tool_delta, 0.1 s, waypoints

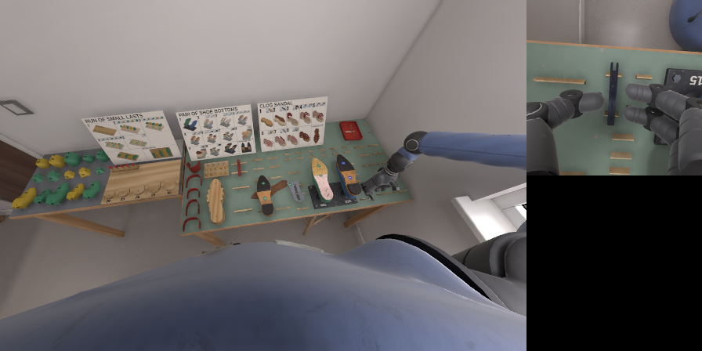R 600 895 399, 2 99 -12, -99 0 -15, 24, tips 0 -24 159, 15 22 160, -15 22 160. Base. Camera 943, -1 87 49, 100 1 0

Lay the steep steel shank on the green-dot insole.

R499500509500500500499t500500500i500500500m500500501 B500501500
